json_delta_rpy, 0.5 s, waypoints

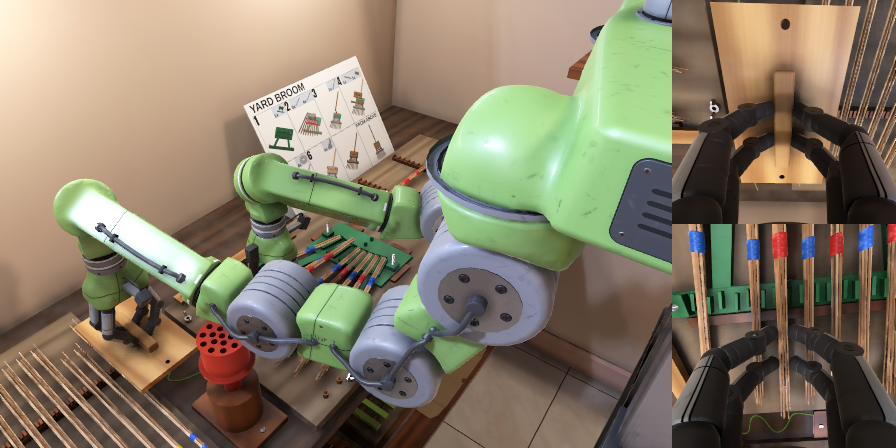R 516 89 58, 0 0 -100, -100 6 0, 8, tips 18 -12 147, 18 11 147, -18 12 147, -18 -13 147. L 610 331 93, 0 0 -100, 0 100 0, 11, tips 18 13 146, 18 -15 146, -18 -15 146, -18 13 146. Base. Camera -34 554 748, 52 -61 -60, -77 -64 -2

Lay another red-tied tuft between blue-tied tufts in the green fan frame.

{"right": {"position": {"x": -0.2, "y": -0.1, "z": -15.7}, "rotation": {"roll": -0.1, "pitch": 0.0, "yaw": 0.0}, "grip": 0.00, "thumb": {"thumb_x": 0.0, "thumb_y": 3.8, "thumb_z": -1.4}, "index": {"index_x": 0.0, "index_y": -6.0, "index_z": -2.4}, "middle": {"middle_x": 0.0, "middle_y": -6.1, "middle_z": -2.2}, "ring": {"ring_x": 0.0, "ring_y": 6.4, "ring_z": -2.3}}, "left": {"position": {"x": 0.0, "y": 0.1, "z": 0.5}, "rotation": {"roll": 0.1, "pitch": 0.1, "yaw": 0.1}, "grip": 0.00, "thumb": {"thumb_x": 0.0, "thumb_y": -21.0, "thumb_z": -11.0}, "index": {"index_x": -1.0, "index_y": 32.0, "index_z": -18.0}, "middle": {"middle_x": 0.0, "middle_y": 30.0, "middle_z": -16.0}, "ring": {"ring_x": 0.0, "ring_y": -29.9, "ring_z": -17.0}}, "base": {"forward": -0.1, "left": 0.1, "turn_left": 0.0}}
